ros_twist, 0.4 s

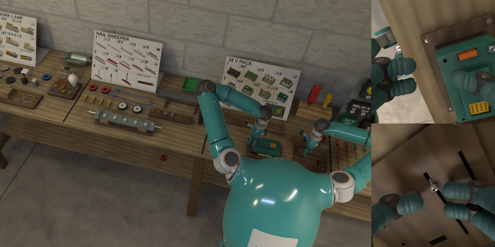R 413 -185 24, 1 1 -100, 86 -51 1, 19, tips 0 -18 129, 12 17 131, -12 18 130. L 337 106 108, 0 0 -100, 93 -37 0, 33, tips 0 26 129, 12 -24 131, -12 -24 131. Base. Camera -786 299 1485, 64 10 -76, 22 -97 6

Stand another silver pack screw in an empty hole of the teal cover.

right_twist: {linear: {x: 0.002, y: -0.001, z: 0.000}, angular: {x: 0.00, y: 0.00, z: -0.12}}
right_gripper: {position: 0.017}
right_thumb: {thumb_x: 0.000, thumb_y: 0.000, thumb_z: 0.000}
right_index: {index_x: 0.000, index_y: 0.000, index_z: 0.000}
right_middle: {middle_x: 0.000, middle_y: -0.002, middle_z: 0.000}
left_twist: {linear: {x: 0.000, y: 0.000, z: 0.000}, angular: {x: 0.00, y: 0.00, z: 0.00}}
left_gripper: {position: 0.034}
left_thumb: {thumb_x: 0.000, thumb_y: 0.000, thumb_z: 0.000}
left_index: {index_x: 0.000, index_y: 0.000, index_z: 0.000}
left_middle: {middle_x: 0.000, middle_y: 0.000, middle_z: 0.000}
cmd_vel: {linear: {x: 0.000, y: 0.000}, angular: {z: 0.000}}
